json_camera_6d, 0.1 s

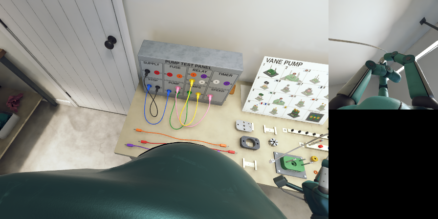R 390 85 338, 27 -96 -2, -15 -2 -99, 20, tips 0 29 106, 9 5 147, -13 8 151. Base. Head 18 61. Camera 1634, 0 -49 -87
{"arm": {"position": [0.390, 0.085, 0.338], "rotation": [-0.952, -0.268, 0.150, -0.150, -0.019, -0.989], "gripper": 0.020, "thumb": [0.000, 0.029, 0.106], "index": [0.009, 0.005, 0.147], "middle": [-0.013, 0.008, 0.151]}, "base": [0.000, 0.000, 0.000], "head": [0.321, 1.057]}

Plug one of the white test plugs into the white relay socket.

{"arm": {"position": [0.390, 0.083, 0.335], "rotation": [-0.952, -0.268, 0.150, -0.150, -0.019, -0.989], "gripper": 0.005, "thumb": [0.000, 0.029, 0.106], "index": [-0.007, -0.004, 0.135], "middle": [0.005, -0.003, 0.138]}, "base": [0.000, 0.000, 0.000], "head": [0.319, 1.056]}
